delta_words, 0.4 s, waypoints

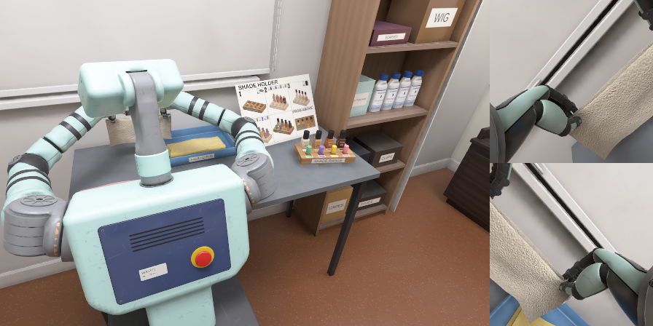R -314 523 1103, -13 94 32, -36 -34 87, 3, tips 13 29 104, 18 44 106, 5 44 106. L -495 524 1029, -13 94 32, 36 34 -87, 3, tips 14 -34 102, 18 -50 105, 3 -50 105. Base. Camera 707, 2 56 83, 100 -4 0

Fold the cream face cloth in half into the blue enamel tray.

R right 1 away 1 tipaway 0 close 2t501521491i497482492m500491495 L right 1 tipaway 0 close 3t501487495i499513495m500507496 B502386499
